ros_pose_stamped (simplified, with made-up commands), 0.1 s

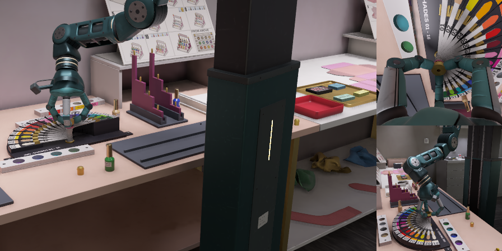R 383 143 58, 0 -1 -100, 72 -70 1, 22, tips 0 -20 135, 16 9 135, -16 9 135. Base. Camera -741 1040 564, 58 -74 -33, -78 -63 4
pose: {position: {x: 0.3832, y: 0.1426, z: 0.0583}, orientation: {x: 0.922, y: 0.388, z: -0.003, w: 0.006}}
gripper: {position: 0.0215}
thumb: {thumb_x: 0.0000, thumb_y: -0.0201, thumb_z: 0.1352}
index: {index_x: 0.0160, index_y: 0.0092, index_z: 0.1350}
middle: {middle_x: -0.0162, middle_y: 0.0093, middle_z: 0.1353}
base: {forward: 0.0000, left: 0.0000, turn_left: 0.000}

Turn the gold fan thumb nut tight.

pose: {position: {x: 0.3826, y: 0.1434, z: 0.0595}, orientation: {x: 0.989, y: 0.145, z: 0.000, w: 0.003}}
gripper: {position: 0.0068}
thumb: {thumb_x: 0.0000, thumb_y: -0.0127, thumb_z: 0.1313}
index: {index_x: 0.0051, index_y: 0.0029, index_z: 0.1276}
middle: {middle_x: -0.0051, middle_y: 0.0029, middle_z: 0.1271}
